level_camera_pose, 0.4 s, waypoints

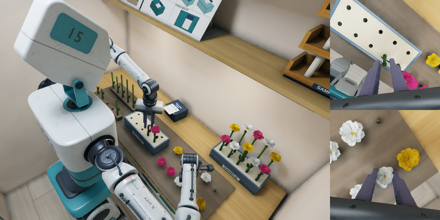R 198 902 411, 17 99 -2, -7 -1 -100, 37. L -17 785 710, 0 100 0, 100 0 -7, 24. Base. Camera 945, 6 68 73, 100 -9 0
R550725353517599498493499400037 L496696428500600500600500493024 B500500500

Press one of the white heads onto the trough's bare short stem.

R550717353517599498493499400029 L496689428500600500600500492024
